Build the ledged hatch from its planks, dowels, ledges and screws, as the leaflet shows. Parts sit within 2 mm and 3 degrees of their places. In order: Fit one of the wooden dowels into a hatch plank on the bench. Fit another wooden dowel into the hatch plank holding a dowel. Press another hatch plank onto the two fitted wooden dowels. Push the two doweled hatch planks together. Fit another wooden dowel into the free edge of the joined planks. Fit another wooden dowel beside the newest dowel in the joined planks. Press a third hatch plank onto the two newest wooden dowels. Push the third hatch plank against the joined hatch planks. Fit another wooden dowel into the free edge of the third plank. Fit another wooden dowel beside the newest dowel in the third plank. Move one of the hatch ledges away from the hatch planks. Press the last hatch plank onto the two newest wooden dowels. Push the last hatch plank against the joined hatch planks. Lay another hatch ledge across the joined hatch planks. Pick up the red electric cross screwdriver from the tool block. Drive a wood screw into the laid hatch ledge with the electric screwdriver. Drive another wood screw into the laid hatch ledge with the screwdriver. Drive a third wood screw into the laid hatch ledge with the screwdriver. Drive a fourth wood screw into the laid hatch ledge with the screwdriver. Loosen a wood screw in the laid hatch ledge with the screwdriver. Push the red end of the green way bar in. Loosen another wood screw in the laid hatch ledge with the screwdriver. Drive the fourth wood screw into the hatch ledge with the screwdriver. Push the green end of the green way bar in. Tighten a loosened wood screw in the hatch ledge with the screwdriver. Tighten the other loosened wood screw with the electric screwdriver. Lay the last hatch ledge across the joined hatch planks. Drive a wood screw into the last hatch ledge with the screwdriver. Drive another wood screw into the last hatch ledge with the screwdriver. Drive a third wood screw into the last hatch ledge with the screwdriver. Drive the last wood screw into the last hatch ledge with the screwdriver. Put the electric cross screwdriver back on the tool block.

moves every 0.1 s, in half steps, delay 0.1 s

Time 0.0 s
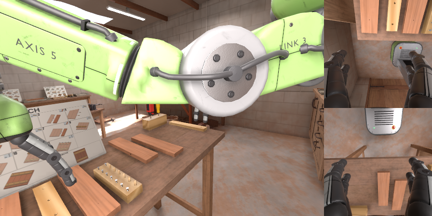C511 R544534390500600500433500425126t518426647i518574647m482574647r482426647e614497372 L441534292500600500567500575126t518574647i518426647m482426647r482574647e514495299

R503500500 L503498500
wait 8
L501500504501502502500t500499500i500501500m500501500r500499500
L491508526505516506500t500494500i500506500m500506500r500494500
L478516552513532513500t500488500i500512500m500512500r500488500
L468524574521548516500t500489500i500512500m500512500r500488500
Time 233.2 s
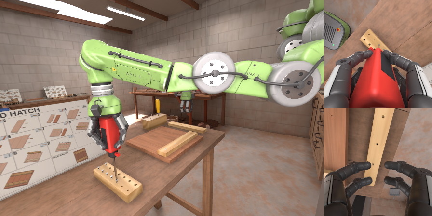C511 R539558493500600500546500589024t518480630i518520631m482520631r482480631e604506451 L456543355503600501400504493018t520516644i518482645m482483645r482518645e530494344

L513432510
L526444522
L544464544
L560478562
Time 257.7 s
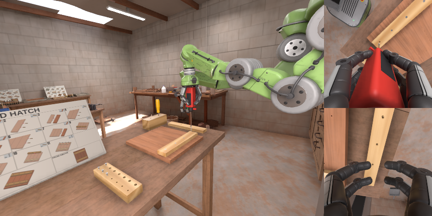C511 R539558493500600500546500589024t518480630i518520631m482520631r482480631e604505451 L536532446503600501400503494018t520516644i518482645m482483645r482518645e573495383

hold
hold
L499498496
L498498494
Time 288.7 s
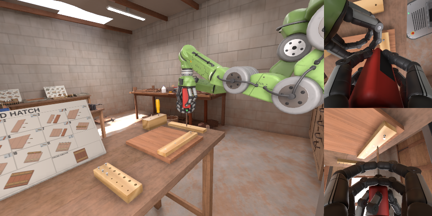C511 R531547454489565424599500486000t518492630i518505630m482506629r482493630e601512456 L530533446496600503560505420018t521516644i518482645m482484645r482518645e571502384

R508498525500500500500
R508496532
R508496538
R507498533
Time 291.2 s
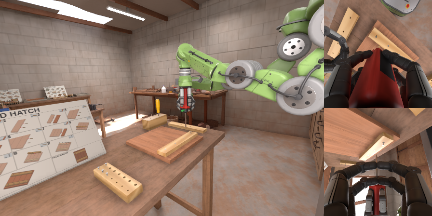C511 R533547464489564424599500486000t518492630i518505630m482506630r482493630e600506462 L528532441500600505484505401018t521516644i518482645m482484645r482517645e571496378

L497494487500538500500
L497496487500538500500
L495496488501538502500
L497496490500540500500
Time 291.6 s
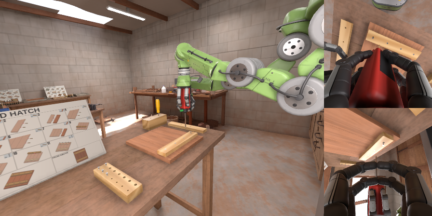C511 R533546464489564424599500486000t518492630i518505630m482506630r482493630e600506462 L527532439501600505457505410018t521516644i518482645m482484645r482517645e571495377

L498496488500540500500
L498496488500538500500e493504501
L497496487500538500500
L495496488500538500500t497470483i500544472m500542473r500458472
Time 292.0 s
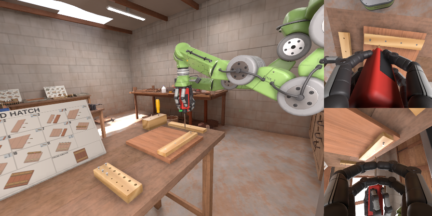C511 R533547464489564424599500486000t518492630i518505630m482506630r482493630e600507462 L526532437502600505434505425018t521516644i518482645m482484645r482517645e570494376

L497496490500538500500e494496499
L498498488500538500500e496500498
L498496488500538500500e496500498
L495496488500540500500e494498499
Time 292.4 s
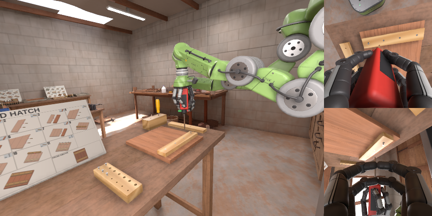C511 R533546464489564424599500486000t518492630i518505630m482506630r482493630e600506462 L525532435504600504416505446018t521516644i518482645m482484645r482517645e569494375

L495498488500540500500e494500499
L497498490500538500500e496500498
L498500488500538500500e496502498
L498502488500538500500e496500498
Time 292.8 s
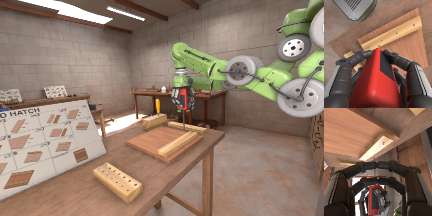C511 R533546464489564424599500486000t518492630i518505630m482506630r482493630e600506462 L524532434505600503405505469018t521516644i518482645m482484645r482517645e569494375

L497506490500534500500
L498516491500524500500
L501526494501512502500
L502520496
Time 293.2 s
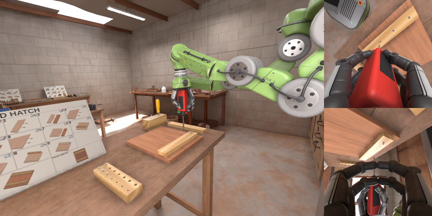C511 R533546464489564424599500486000t518492630i518505630m482506630r482493630e600506462 L523535432505600502400506493018t521516644i518482645m482484645r482517645e569496374

Ri500497499
L502496496500500500500
hold
hold
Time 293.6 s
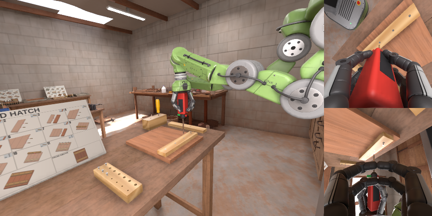C511 R533546464489564424599500486000t518492630i518505630m482506630r482493630e600506462 L523537432505600502400505494018t521516644i518482645m482484645r482517645e569497374

L502510493
L502524490
L502526490
L501516494
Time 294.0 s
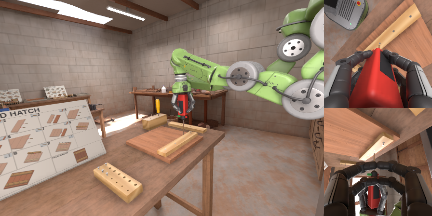C511 R533547464489564424599500486000t518492630i518505630m482506630r482493630e600506462 L524540431505600502400505494018t521516644i518482645m482484645r482517645e569499373

L502514496
Ri500498498 L502516496
L502518493
L501524492
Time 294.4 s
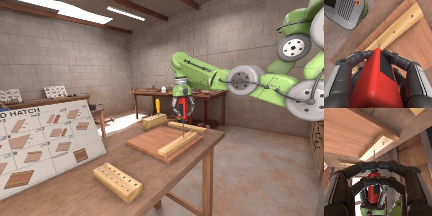C511 R533546464489564424599500486000t518492630i518505630m482506630r482493630e600506462 L523543431505600503400505494018t521516644i518482645m482484645r482517645e569502373

Ri500498499 L501530492
L499532493i500544471m500543471r500458473
L501532492
L502534493
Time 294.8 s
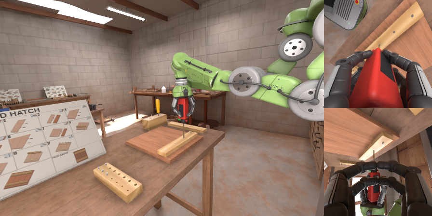C511 R533546464489564424599500486000t518492630i518505630m482506630r482493630e599506462 L523544430504600504400504495018t521516644i518482645m482483645r482517644e569503372

hold
L501532494
L502526496
L502522496
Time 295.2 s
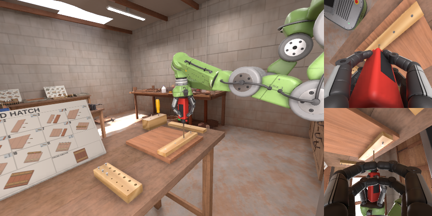C511 R533546464489564424599500486000t518492630i518505630m482506630r482493630e599506462 L523544430504600504400504495018t521516644i518482645m482483645r482517644e569503373

L502514499
L502508499
L503504500
L503498500
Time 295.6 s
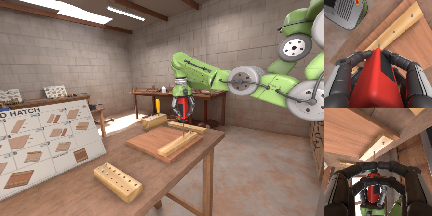C511 R533546464489565424599500486000t518492630i518505630m482506630r482493630e599506462 L523543431505600502400505494018t521516644i518482645m482483645r482517645e569502373

hold
hold
hold
Ri500497499 L503506495
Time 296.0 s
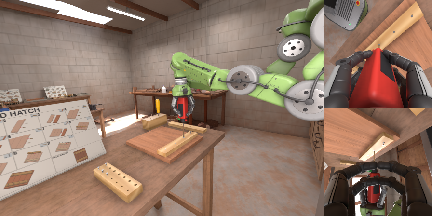C511 R533546464489564424599500486000t518492630i518505630m482506630r482493630e600506462 L523543431505600502400505494018t521516644i518482645m482483645r482517645e569501373

L502514493
L501520492
L501524492
L502526493
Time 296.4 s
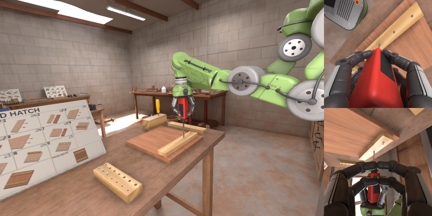C511 R533546464489564424599500486000t518492630i518505630m482506630r482493630e600506462 L524543431504600503400504494018t521516644i518482645m482483645r482517645e569502373

L501526494
hold
L501524494
L500518497
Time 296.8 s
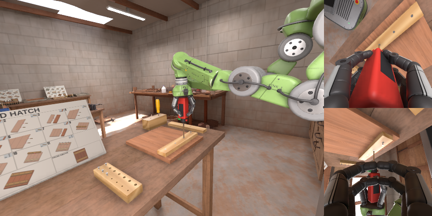C511 R533546464489564424599500486000t518492630i518505630m482506630r482493630e599506462 L524543430504600503400504494018t521516644i518482645m482483645r482517645e569502373

L502510499
L502506499
L502502499
Ri500498498 L502502499
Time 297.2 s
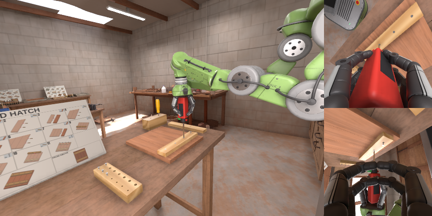C511 R533546464489564424599500486000t518492630i518505630m482506630r482493630e599506462 L523543431505600502400505494018t521516644i518482645m482483645r482517645e569501373

hold
hold
hold
L503498497
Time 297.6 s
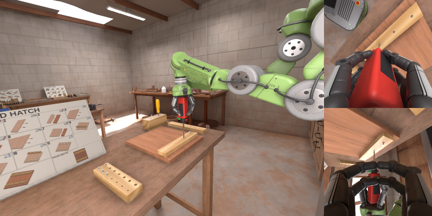C511 R533546464489564424599500486000t518492630i518505630m482506630r482493630e600506462 L523543431505600502400505494018t521516644i518482645m482483645r482517645e569501373

L502492496
L500484497
L500476497
L499462493
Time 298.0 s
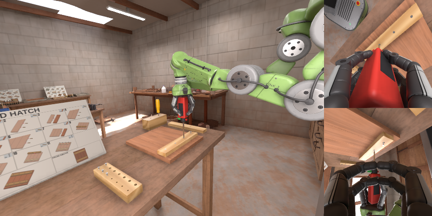C511 R533546464489564424599500486000t518492630i518505630m482506630r482493630e600506462 L523541431505600502400505494018t521516644i518482645m482484645r482517645e569500373

L491452486
L470454467
L452468449
L446486441
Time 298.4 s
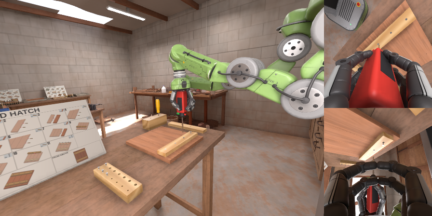C511 R533546464489564424599500486000t518492630i518505630m482506630r482493630e600506462 L519533427505600502400505494018t521516644i518482645m482484645r482517645e567493371

Re497498503 L451502447e474510485
L469518466
L489530483
L501520494
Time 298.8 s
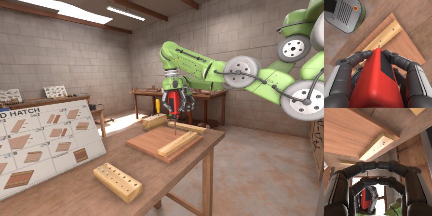C511 R533546464489565424599500486000t518492630i518505630m482506630r482493630e600506462 L511535418505600502400505494018t521516644i518482645m482484645r482517645e564497368

L503508497
hold
hold
L501510494
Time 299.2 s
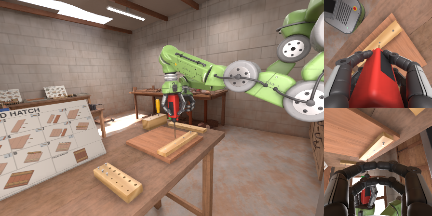C511 R533546464489564424599500486000t518492630i518505630m482506630r482493630e600506462 L511537418505600502400505494018t521516644i518482645m482484645r482517645e564498368

L501522492
L501526492
L502520493
L502514496
